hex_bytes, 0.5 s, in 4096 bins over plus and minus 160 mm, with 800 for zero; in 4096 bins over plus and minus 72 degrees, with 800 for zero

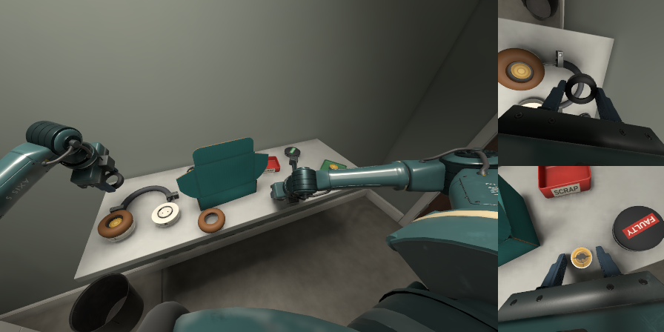R 120 476 446, -11 82 57, 98 0 19, 55. L -427 362 398, -15 91 40, -21 -42 88, 55. Base. Head -23 38. Camera 498, 0 61 79, 100 0 0

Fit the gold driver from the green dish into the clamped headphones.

A409825C47A47F78877F8800800800800800800942800800800800800
